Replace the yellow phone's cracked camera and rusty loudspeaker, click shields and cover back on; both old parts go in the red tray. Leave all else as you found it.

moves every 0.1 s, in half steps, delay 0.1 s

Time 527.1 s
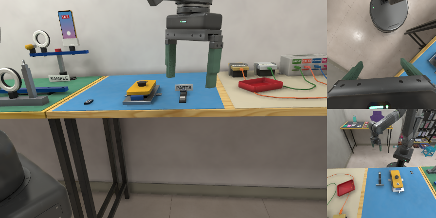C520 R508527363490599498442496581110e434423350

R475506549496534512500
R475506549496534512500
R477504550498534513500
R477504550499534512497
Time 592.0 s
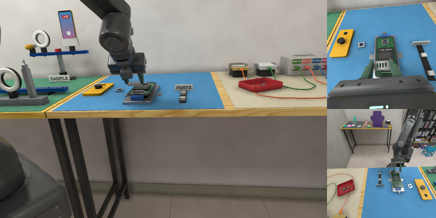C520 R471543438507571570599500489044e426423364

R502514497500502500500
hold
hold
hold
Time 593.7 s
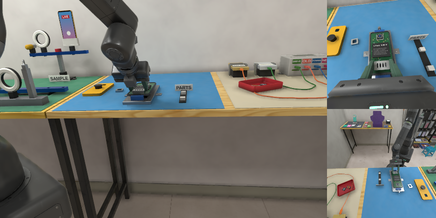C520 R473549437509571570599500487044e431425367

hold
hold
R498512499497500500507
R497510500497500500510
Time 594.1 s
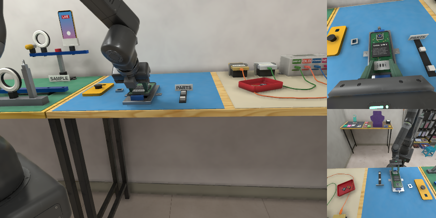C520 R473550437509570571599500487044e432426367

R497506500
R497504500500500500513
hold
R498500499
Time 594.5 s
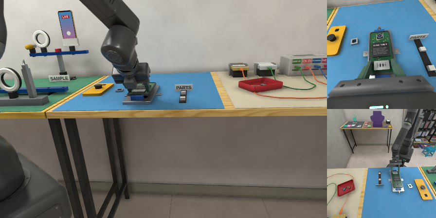C520 R473550437510570571599500487055e432426367

R498492499
R496480502
R489460512500498500500
R477442525503496500497
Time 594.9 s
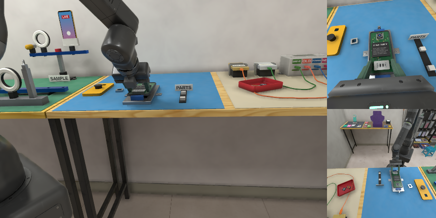C520 R473549438509571570599500487057e431426367

R461462544500494500497
R449490567500492500494
R442500577500490500500
R441500576500490500500
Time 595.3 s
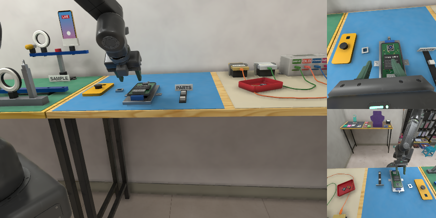C520 R463542450506571571600500492057e423423367

R442498574500490500500
R444500571500492500500
R455514556502492501500
R466528540502494501496
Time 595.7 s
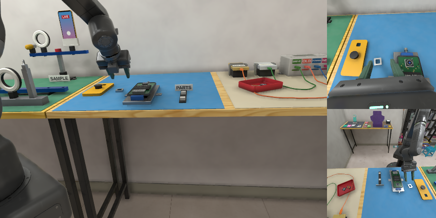C520 R451543466501571570600500499051e419425376

R485530521
R494522505
R500510497
hold
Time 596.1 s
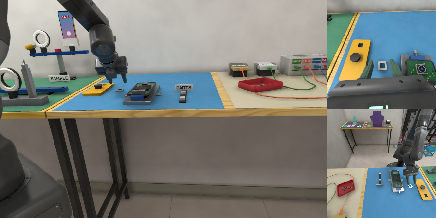C520 R448549470499571571600500501047e421429383

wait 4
R500498497
hold
hold
R500506503
R500516507
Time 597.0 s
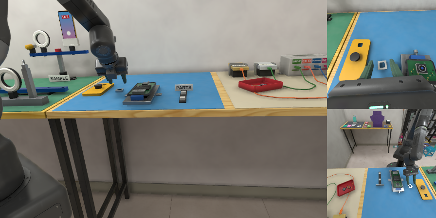C520 R448549470499571571600500501047e421429383

R500524507
R500528507
R500526503
R500520500
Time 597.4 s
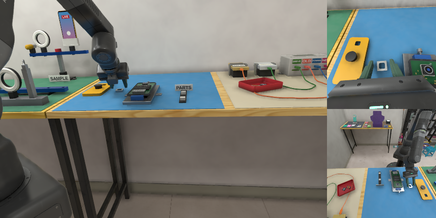C520 R448555472499571571600500501047e423432387

hold
R500500497
hold
R500500497500500500478
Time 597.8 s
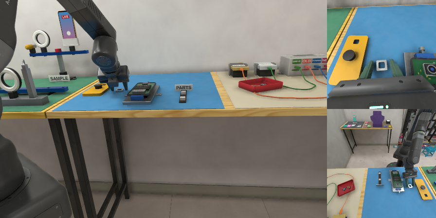C520 R448557472499571571600500501047e425433389

hold
hold
hold
hold
hold
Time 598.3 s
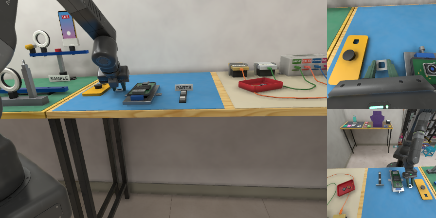C520 R448557472499571571600500501030e425433389

hold
R498498499500500500494
hold
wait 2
R500488497
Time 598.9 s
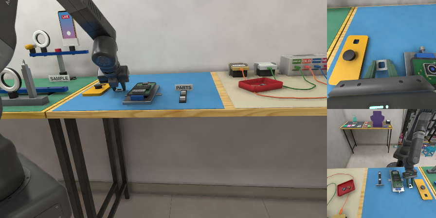C520 R448557472499571571600500501030e425433389

R501476498
R505456496
R516442494501502498500
R543444489501508498500
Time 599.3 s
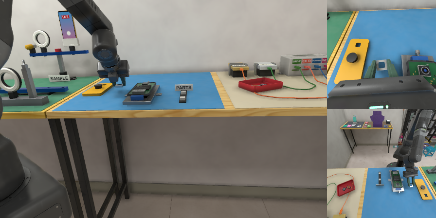C520 R449552472499571571600501501030e423431386

R570456484500512500500
R586474480500512500500
R591492479500512500500
R580504481500512500500
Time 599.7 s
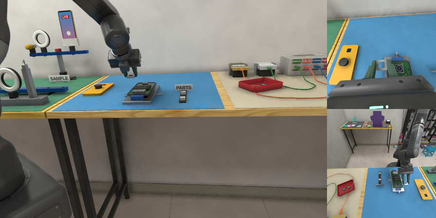C520 R465542468505571571600500493030e424428379

R563512484498510499500
R536518491
R512518497501502498500
R501510498
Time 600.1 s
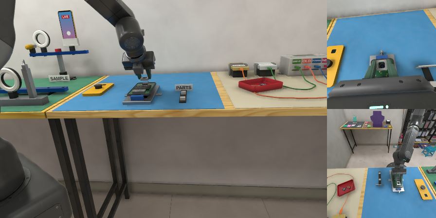C520 R477545466509571570599500487030e430430381

hold
hold
R498506499
R498514499
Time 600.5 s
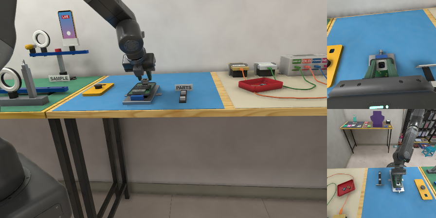C520 R477546466509571570599500487030e431431381

R498516499
R498514496
R498514496
R498514499
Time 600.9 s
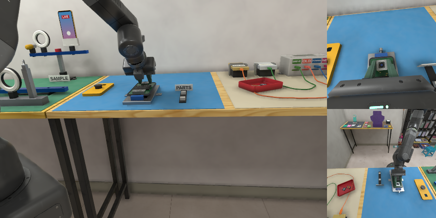C520 R477550466510570570599500487030e433432383

R498516499
hold
R500514497497500500500
hold
hold
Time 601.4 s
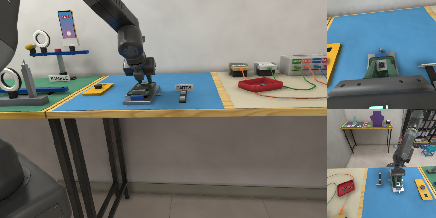C520 R477550466509570571599500487030e433433383

R498512499497500500507
R498510499497500500510
R498506499
R500504497500500500513
hold
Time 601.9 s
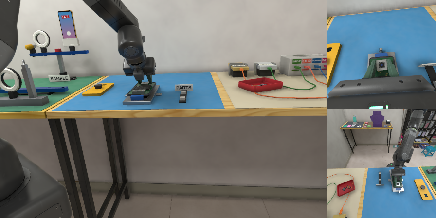C520 R477550466509570570599500487041e433432383

R500498497
R501488498
R496474499
R472460505500494500500
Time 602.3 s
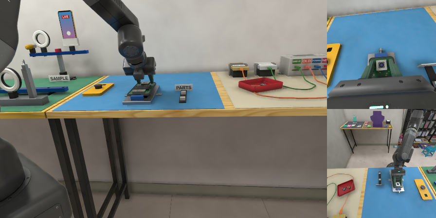C520 R477549466509570571599500487043e433432383

R447456512500488500505
R421472517500482500500
R400490522500476500508
R391498525500476500500
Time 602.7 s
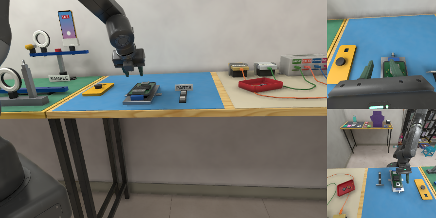C520 R463542469502570571600500498051e426428379

R391498525500476500503
R392498523500474500500
R393500522500474500500
R402502520499476502500
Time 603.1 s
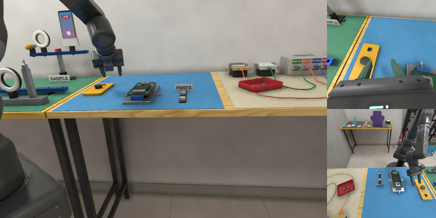C520 R439542475488570570599500517054e418427381

R417506517499480502500
R451514509500488500500
R482520502500496500503
R496514499
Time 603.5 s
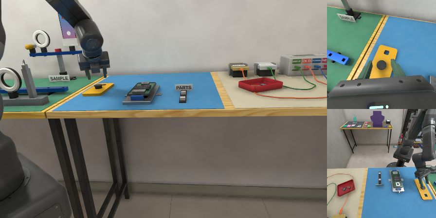C520 R424544478480571568596500528054e413428384

hold
hold
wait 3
R498506503
R497516508
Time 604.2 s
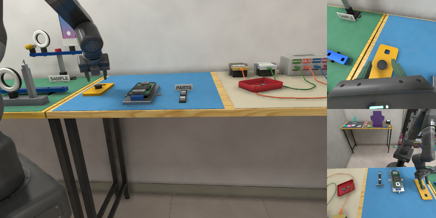C520 R424546478480571567596500528057e414429386

R497524508
R498528503
R500526500
R501520498
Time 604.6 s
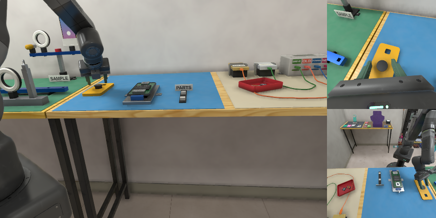C520 R423551480480571567596500528057e415432390

R500510497
hold
R500498497
R500498497500500500460
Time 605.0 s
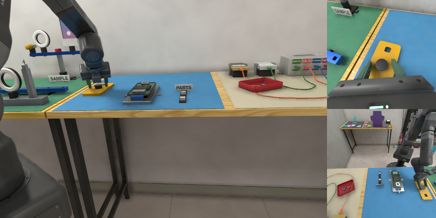C520 R423554480480571567596500528057e416433392

R500498497500500500460
R500498497500500500460
hold
hold
R500498500502500501460
